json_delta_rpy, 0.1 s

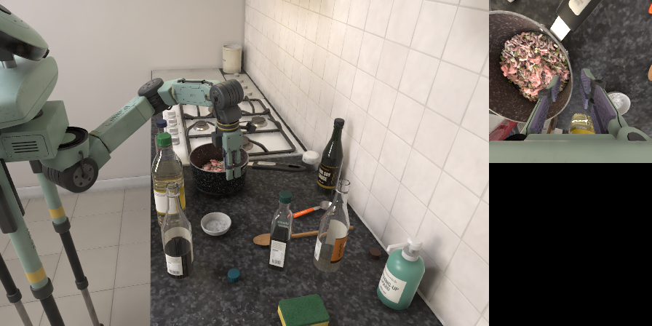R 682 -58 1019, 6 7 -100, 21 -98 -5, 36. Base. Camera 498 -922 1581, 22 83 -52, 97 -24 3

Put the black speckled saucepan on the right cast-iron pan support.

{"arm": {"position": {"x": 0.1, "y": 0.3, "z": -12.1}, "rotation": {"roll": 0.1, "pitch": 0.0, "yaw": 0.1}}}
